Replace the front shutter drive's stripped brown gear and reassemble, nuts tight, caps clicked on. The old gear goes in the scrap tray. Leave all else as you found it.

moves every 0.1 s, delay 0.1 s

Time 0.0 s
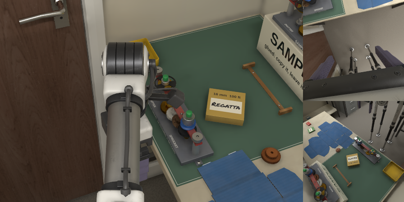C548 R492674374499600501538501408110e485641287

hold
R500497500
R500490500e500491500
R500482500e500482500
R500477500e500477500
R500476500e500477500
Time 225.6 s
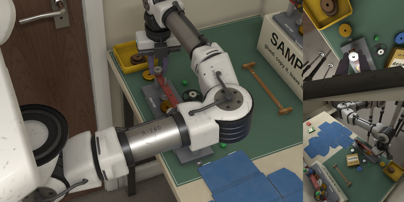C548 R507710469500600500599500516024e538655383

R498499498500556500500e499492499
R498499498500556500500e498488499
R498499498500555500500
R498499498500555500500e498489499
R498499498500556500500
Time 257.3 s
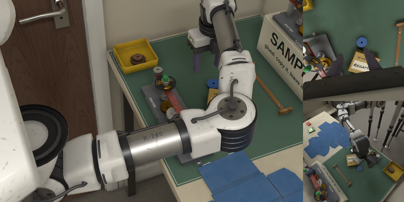C548 R542710471500600500593500536054e539659381

R510528505e500513504
R504521502e500506501
R500512500e500503499
R499506499
R500500500
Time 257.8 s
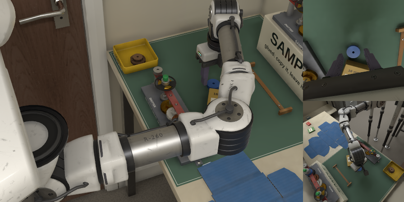C548 R548723473500600500593500536054e539665383

hold
hold
R500506500
R500511500
R500511500
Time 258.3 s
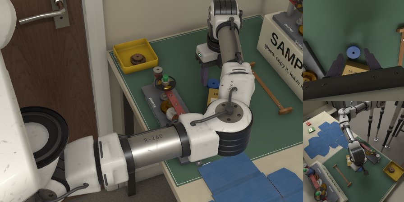C548 R548724473500600500593500536054e539666383

R500508500
R500505500
hold
hold
R500499500500500500474
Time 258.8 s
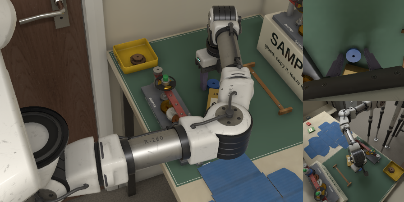C548 R548727473500600500593500536054e539668383

hold
hold
hold
hold
hold
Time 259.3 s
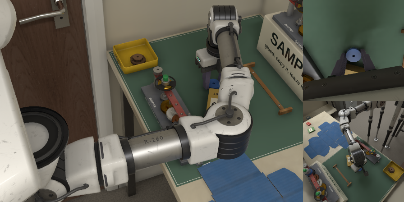C548 R548727473500600500593500536037e539668383

hold
hold
R500492500
R499482498
R495472489e502484489
R490466478e504481478
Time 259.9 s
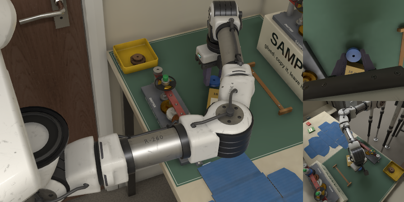C548 R548724473500600500593500536037e539666383

R486465468e505482469
R483469462e504484463
R482472458e502485461
R481474456e500486460
R480476455e498487459
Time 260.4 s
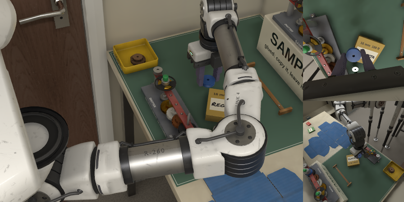C548 R539705453501600501593499536037e541657365

R479478455
R479482455
R480487456
R483495462
R487502470e494502472
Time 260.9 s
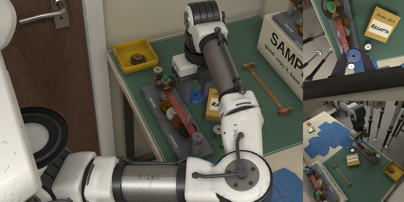C548 R528695430501600501593499536037e539652343

R493509483e496502483
R497512494
R499508499
hold
hold
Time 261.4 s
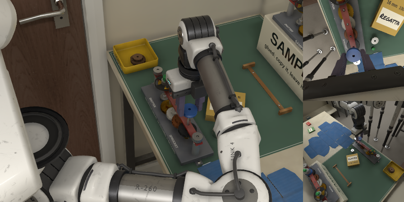C548 R525699423500600500593500536037e537654335

R500501500
R501503500
R500505500
R500506500
R500510500
R500514500
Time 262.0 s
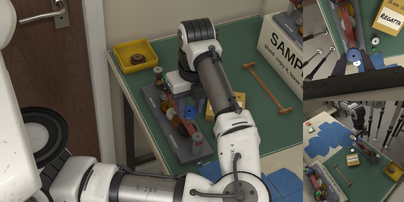C548 R525701423500600500593500536037e537655334

R500518500
R500521500
R500517500
R500510500
hold
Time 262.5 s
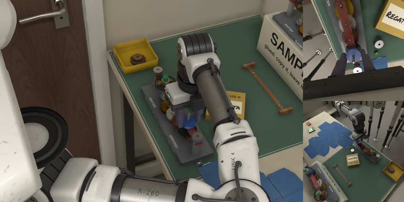C548 R525710423500600500593500536037e538660334

hold
R500501500500500500512
hold
hold
hold
hold
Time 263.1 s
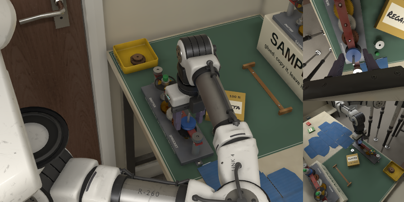C548 R525711423500600500593500536048e538661334

hold
R500499500
R500493500
R501484500500500500496e499490500
R504473501e498482502
R510466502
R523470506
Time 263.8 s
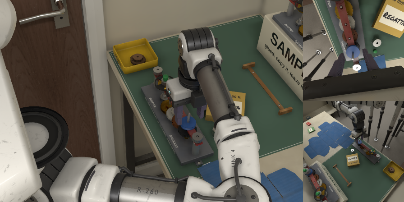C548 R526706423500600500593500536047e537657334

R534481509
R537502509
R534522508e503509507
R525536506
R516541504
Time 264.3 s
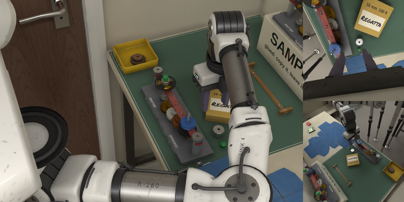C548 R542700427500600500593500536045e538656338

R507538502
R502532500
R500523500
R500515500e500504499
R499507500
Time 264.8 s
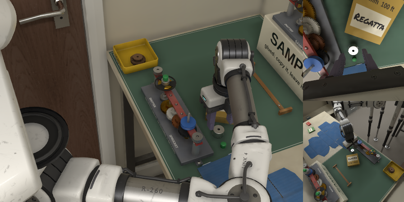C548 R546717428500600500593500536045e539666338

hold
hold
hold
R501509500
R500517499
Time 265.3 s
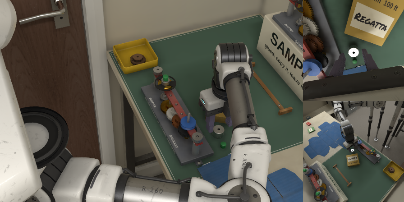C548 R546720428500600500593500536045e539666338

R500516500
R500510500
hold
hold
R500500500500500501474
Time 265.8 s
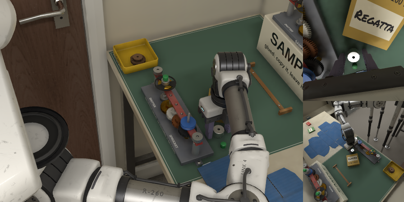C548 R546726428500600500593499536045e539669338

hold
hold
hold
hold
hold
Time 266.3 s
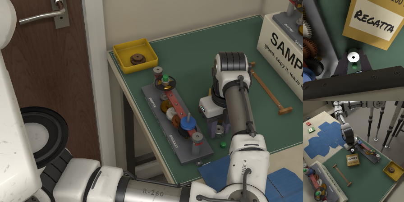C548 R546726428500600500593500536028e539670338

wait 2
R500492500
R500482500
R498469500e500483502
R495459499e499476502
R487455497e498476500
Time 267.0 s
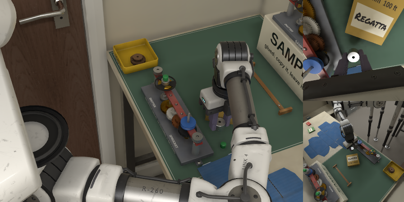C548 R546716428500600500593500536028e539666338

R479456494499501500500e496476496
R471461492
R466470491500500500500
R467482492
R472494493
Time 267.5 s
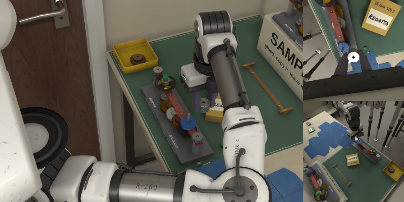C548 R532696424501600500593499535028e537654336

R483504496
R493509498
R498507500e500500499
hold
hold
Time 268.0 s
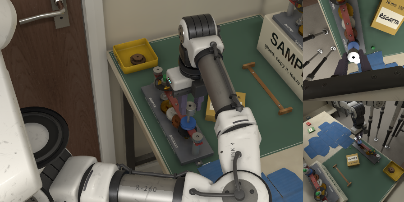C548 R525698423500600500593500535028e537654334

hold
R501501500
R501503500
R500505500
R500506500
R500509500
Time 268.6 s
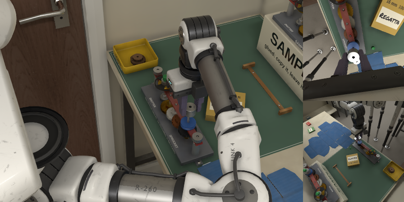C548 R525699423500600500593500536028e537654334

R500513500
R500514500
R500513500
R500510500
R500507500
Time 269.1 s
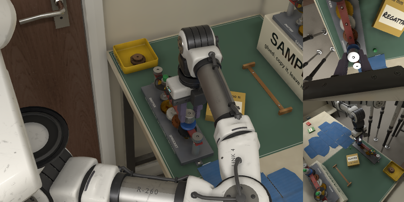C548 R525705423500600500593500536028e537658334

R500504500
hold
hold
R500501500500500500512
hold
hold
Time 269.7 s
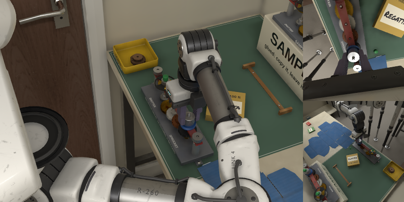C548 R525707423500600500593500535028e537659334

hold
hold
hold
R500496500
R500489500
R502479500500500500491e498486501
